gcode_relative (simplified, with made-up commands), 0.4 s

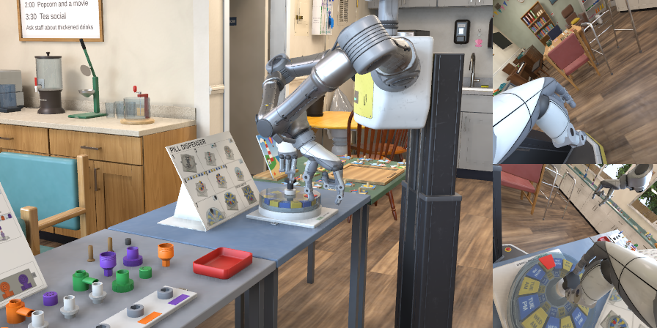R 327 -148 131, -1 0 -100, 9 100 0, 18, tips 15 27 134, 17 74 135, 7 49 67, -11 47 60. L 326 399 203, -1 0 -100, 87 -50 -1, 35, tips 13 -15 134, 16 -86 135, 7 -47 80, -11 -43 71. Base. Camera 659 1918 600, -8 -98 -20, -100 8 0

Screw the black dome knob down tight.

T1 G91 G1 X0.6 Y0.8 Z0.9 A0.0 B0.0 C0.0 S19.0
T1 M100 (thumb) -2.0 -27.7 8.9
T1 M100 (index) -3.5 28.3 9.2
